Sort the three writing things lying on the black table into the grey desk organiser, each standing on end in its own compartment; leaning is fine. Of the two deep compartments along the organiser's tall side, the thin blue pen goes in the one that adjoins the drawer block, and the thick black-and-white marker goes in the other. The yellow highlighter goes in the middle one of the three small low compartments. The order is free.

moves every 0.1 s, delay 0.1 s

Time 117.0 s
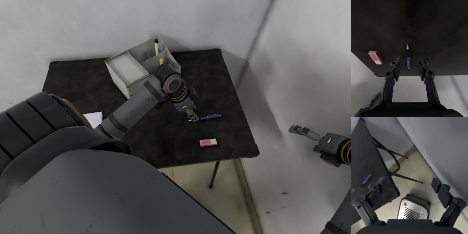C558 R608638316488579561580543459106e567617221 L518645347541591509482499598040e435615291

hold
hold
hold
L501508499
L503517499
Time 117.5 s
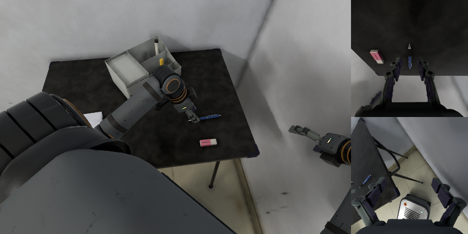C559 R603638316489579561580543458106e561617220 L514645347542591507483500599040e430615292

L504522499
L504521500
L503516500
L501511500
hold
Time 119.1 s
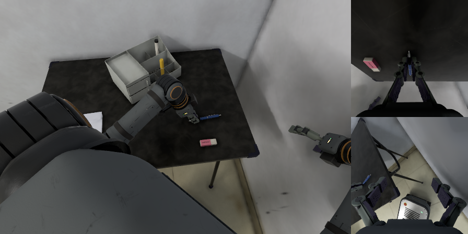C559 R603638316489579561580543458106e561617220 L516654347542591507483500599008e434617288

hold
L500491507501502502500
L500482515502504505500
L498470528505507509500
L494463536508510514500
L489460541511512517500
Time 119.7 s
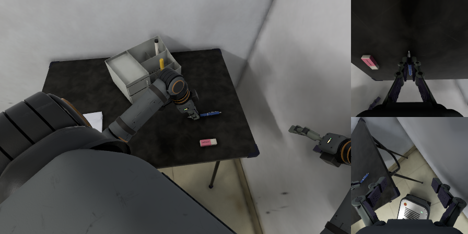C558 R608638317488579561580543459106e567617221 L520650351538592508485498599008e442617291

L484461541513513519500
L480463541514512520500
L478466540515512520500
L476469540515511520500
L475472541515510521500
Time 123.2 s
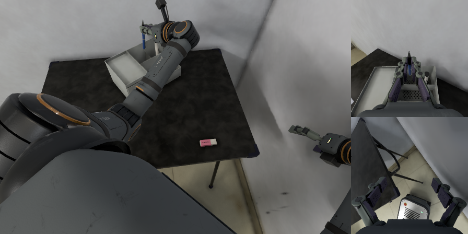C559 R603638315489579561580543458106e561617220 L469607417436534569575508566008e458610315

L504560498
L506555497
L508543497
L508531497
L507518498
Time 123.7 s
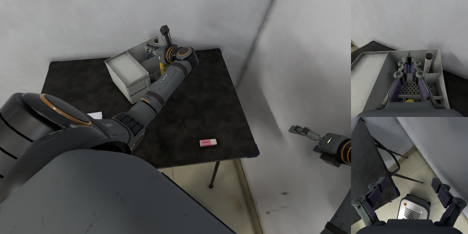C559 R603638315489579561580543458106e561617220 L471626416436534569575508566008e460612310

L506509498
hold
L501500499500499500519
L500499499
hold
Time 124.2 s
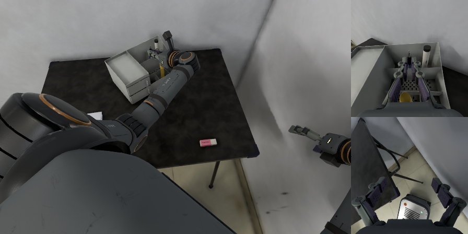C559 R603638315489579561580543458106e561617220 L473630416436534569575508566008e463612310

hold
hold
hold
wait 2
L501491497
L503482495
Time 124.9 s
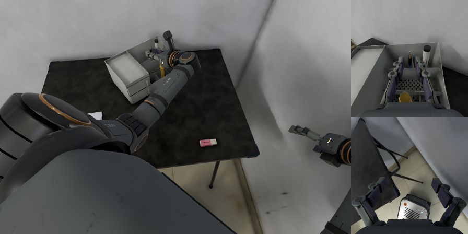C559 R603638315489579561580543458106e561617220 L473630416436534569575508566027e463612310

L507469491
L512461487
L517455482
L520455478500500500500
L520459477
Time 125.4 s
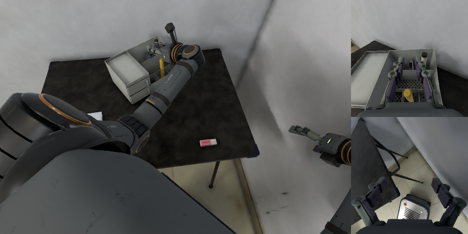C559 R603638315489579561580543458106e561617220 L477617412436534569575508566027e466613308

L518467479
L514476484
L509484489
L505491493
hold
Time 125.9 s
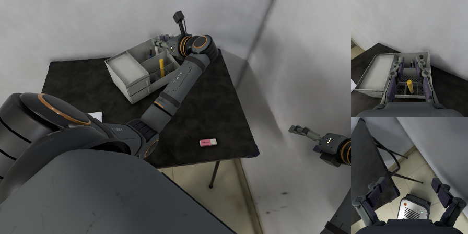C559 R603638315489579561580543458106e561617220 L483607405436534569575508566027e471613306

hold
hold
hold
hold
hold
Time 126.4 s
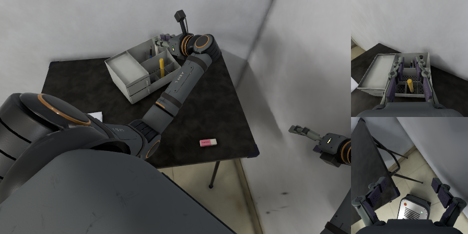C559 R603638315489579561580543458106e561617220 L484606404436534569575508566027e472613305

hold
hold
hold
hold
hold
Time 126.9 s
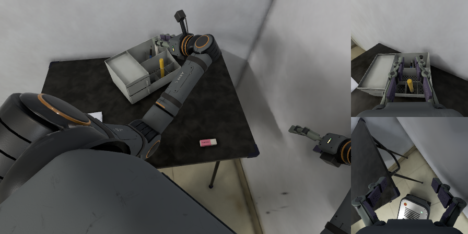C559 R603638315489579561580543458106e561617220 L484606404436534569575508566027e472613305

done
